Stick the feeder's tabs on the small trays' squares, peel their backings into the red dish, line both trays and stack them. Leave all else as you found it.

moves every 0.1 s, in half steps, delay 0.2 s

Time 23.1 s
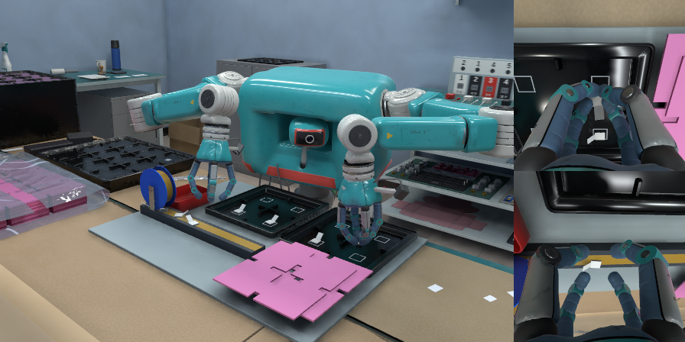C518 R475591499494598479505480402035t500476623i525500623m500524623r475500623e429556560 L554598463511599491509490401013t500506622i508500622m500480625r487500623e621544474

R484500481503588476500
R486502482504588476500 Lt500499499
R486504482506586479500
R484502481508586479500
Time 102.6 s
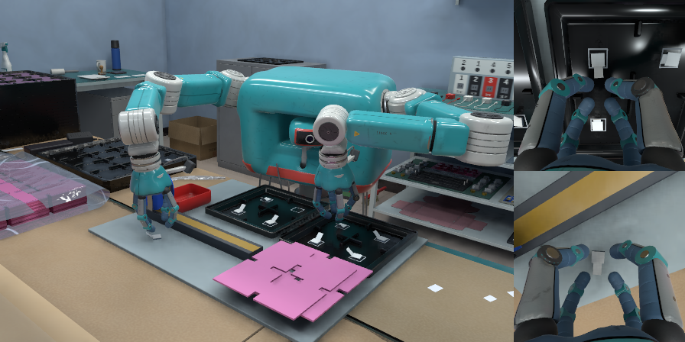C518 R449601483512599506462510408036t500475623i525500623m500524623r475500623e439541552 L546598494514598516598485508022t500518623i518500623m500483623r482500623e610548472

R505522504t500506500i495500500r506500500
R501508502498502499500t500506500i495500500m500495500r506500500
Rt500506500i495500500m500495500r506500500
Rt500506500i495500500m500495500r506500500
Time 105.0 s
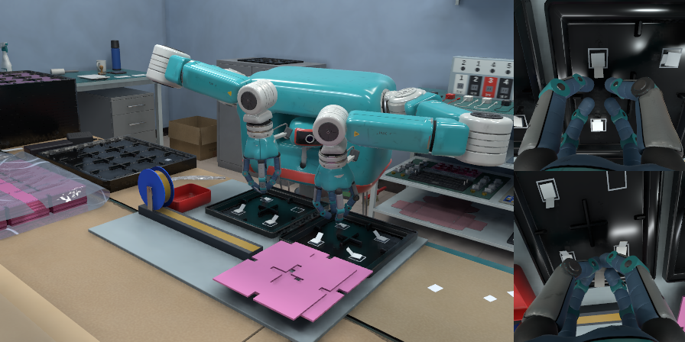C518 R509589515509599509496509401008t500496623i509500623m500518624r483500624e444525553 L546598494514598516598485508022t500518623i518500623m500483623r482500623e610548472

R570538538500486500500
R546532523500490500500
R522518512501494498500i496500498
hold
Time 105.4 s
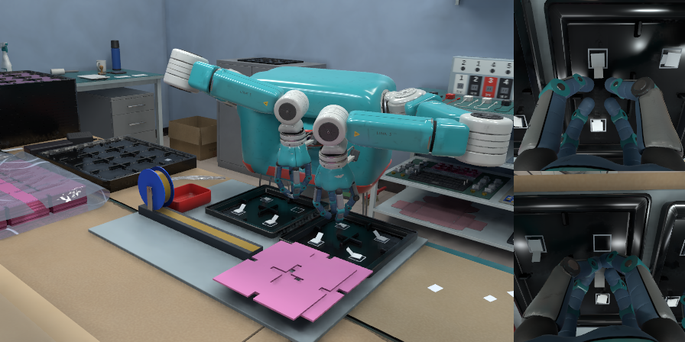C518 R527596524508599510508510401008t500496622i509500623m500518624r483500624e456527547 L546598494514598516598485508022t500518623i518500623m500483623r482500623e610548471

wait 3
Rt500502499
hold
Ri497500498
R501498502
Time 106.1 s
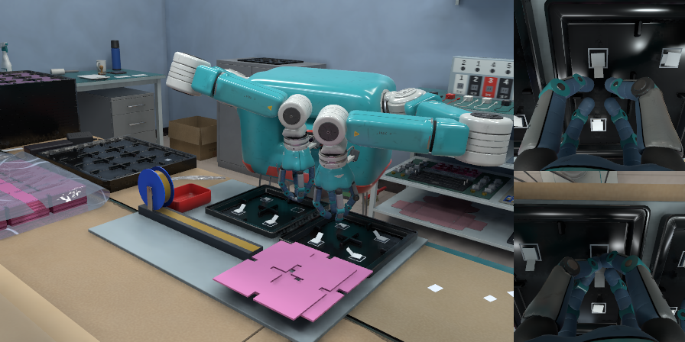C518 R528598525509599511510510401009t500496622i509500623m500518624r483500624e458529546 L546598494514598516598485508022t500518623i518500623m500483623r482500623e610548471

R503512505500496500500
R502530507500492500500
R502534507500492500500
R501528504500494500500
R501520502
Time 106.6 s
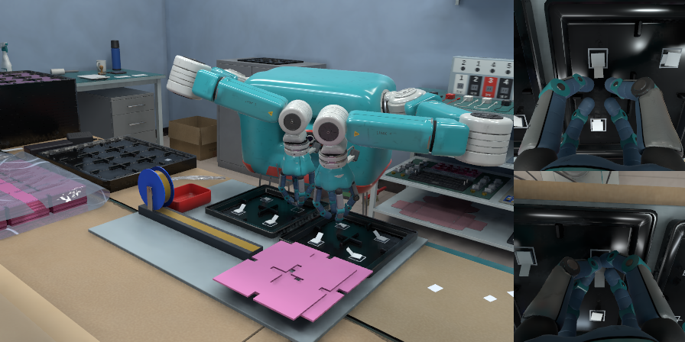C518 R528603526509599511514510401009t500496622i509500623m500518624r483500624e458531545 L546598494514598516598485508022t500518623i518500623m500483623r482500623e610548471

R501514502
R501512502
hold
Rt500498499i500500499m500493497r507500497
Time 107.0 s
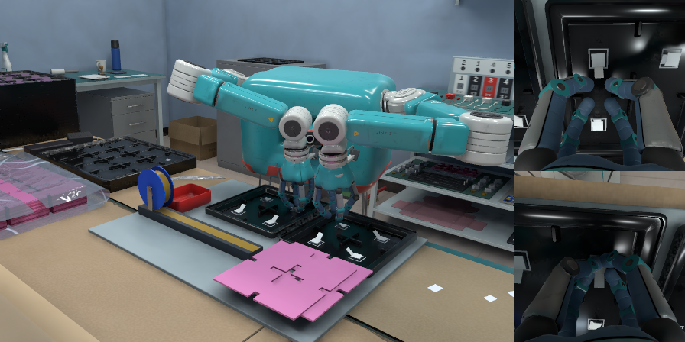C518 R528606526508599511515509402009t500496622i509500623m500518624r483500624e459533545 L546597494514598516598485508022t500518623i518500623m500483623r482500623e610548472

Rt500490501i508500501m500498499r502500499
R501508502t500483500i514500501m500502499r498500499
R500502500t500484501i513500501m500503500r497500500
R500494500t500491500m500504500r496500500
R500484500i503500500
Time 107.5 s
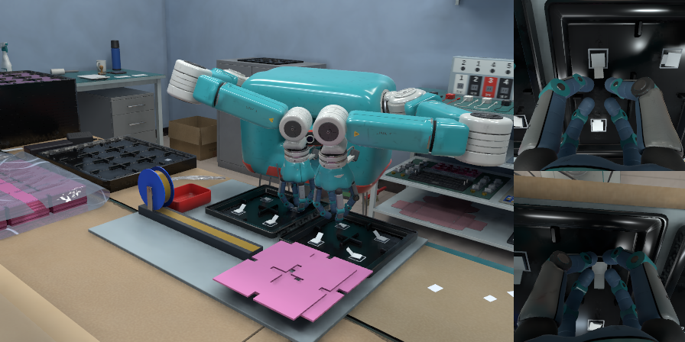C518 R528606526508599511515509402021t500484622i517500623m500518623r482500623e459533545 L546598494514598516598485508022t500518623i518500623m500483623r482500623e610548471

R501472502
R500464500i498500500m500498500r502500500
R489468487502502499500t500503501i496500500m500496500r503500500
R476478468505508495500e484496506
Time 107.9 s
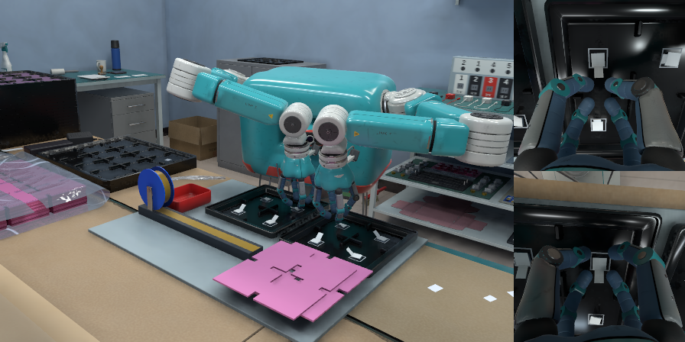C518 R528602526509599511515510402030t500478622i523500624m500521623r479500623e458532545 L546598494514598516598485508022t500518623i518500623m500483623r482500623e610548471

R468486464508510494500t500499500i498500499m500499499
R474488468507508496500t500503498i492500497m500493497r507500497
R484492481505506497500t500502499i497500499m500498499r502500499
R495494495t500506498i493500497m500494498r506500497
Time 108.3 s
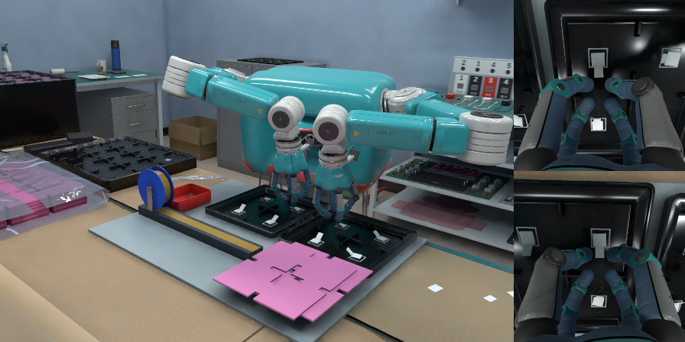C518 R523598520512598515511514402025t500480623i519500623m500518623r482500623e455531546 L546598494514598516598485508022t500518623i518500623m500483623r482500623e610547472

R500496500t500508498i491500496m500491497r508500497
Rt500508497i490500495m500490495r510500495
Rt500497502i505500503m500505503r495500503
R507508506498498499500i509500504m500509504 L505506505500498500500
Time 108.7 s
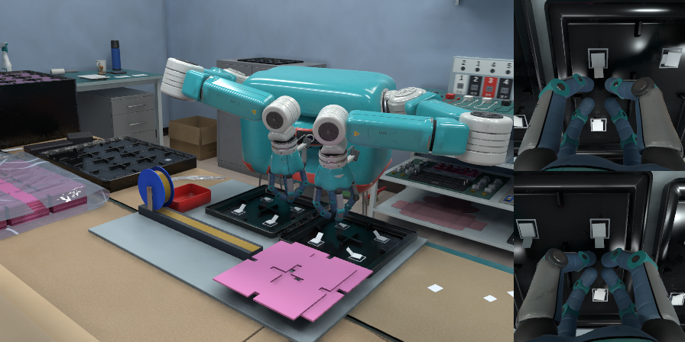C518 R522597518514598516509515402010t500487621i511500620m500511620r489500620e454532546 L546598494514598516598485508022t500518623i518500623m500483623r482500623e610547472

R511520513498496501500 L509518513499494502500
R512530516499494502500 L513530514499492502500
R511534511500494500500t500502500i499500500m500498500r502500500 L511534513499492502500t500498500i497500500m500502500r502500500
R506528508t500505500i496500500m500495500r505500500 L506526510t500495500i495500500m500504500r504500500
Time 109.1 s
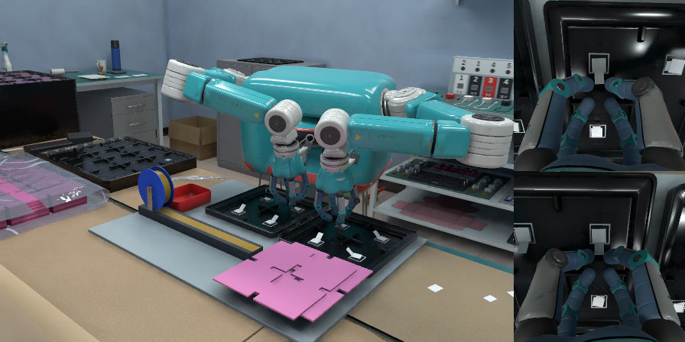C518 R523600519513598516511514402020t500483623i517500623m500517623r483500623e455533546 L548601496513598516598485511022t500518623i518500623m500483623r482500623e611548472

R503514505500498500500 L503514505i494500500
R501504502t500505500i496500500m500495500r505500500 Lt500495500i494500499m500505500r504500500
Rt500505500i496500500m500495500r505500500 Lt500495500i494500499m500504500r504500500
Rt500499500i496500500m500495500r505500500 Lt500495500i498500499m500504500r504500500
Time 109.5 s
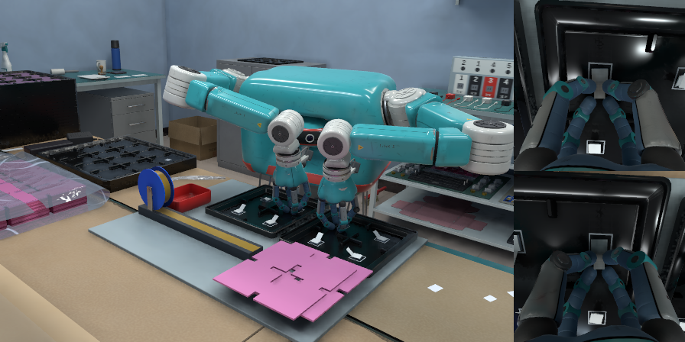C518 R524606520513598516514515402013t500487623i514500623m500513623r487500623e456537545 L549606497512598516598486514014t500514623i513500624m500486623r486500623e613552472

Ri499500500m500495500r505500500 Lt500501500i500500499m500505500r504500500
Ri501500500m500495500r505500500 Lm500505500r505500500
Rm500494500r506500500 Lm500505500r505500500
R501496502t500504498i494500497m500496497r505500497 L501494502r505500500
